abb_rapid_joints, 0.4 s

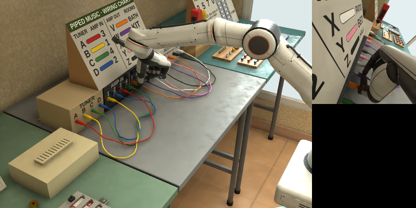R joints -9 46 60 -68 91 90, 807 -34 44, 21 -3 -98, -5 -100 2, 0, tips 23 52 154, 26 80 157, 9 64 90, -15 61 79, -31 60 72. Torso joints 317. Base. Camera 29 1136 800, 45 -72 -52, -85 -53 0
MoveAbsJ [-8.9,45.9,59.6,-67.7,90.7,89.9], vmax, fine, tool0;
g_MoveTo 0.0;
Set_thumb [23.3,52.4,154.5];
Set_index [25.8,79.7,157.1];
Set_middle [9.2,63.6,89.6];
Set_ring [-14.7,60.7,79.2];
Set_little [-31.3,59.8,72.0];
Set_torso [316.7];
Set_base [0.0,0.0,0.0];

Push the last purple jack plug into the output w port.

MoveAbsJ [-8.9,47.2,57.4,-67.9,91.4,88.9], vmax, fine, tool0;
g_MoveTo 0.4;
Set_thumb [27.2,71.4,144.5];
Set_index [29.8,60.6,146.1];
Set_middle [9.2,63.5,89.0];
Set_ring [-15.0,61.2,78.7];
Set_little [-30.5,59.3,72.5];
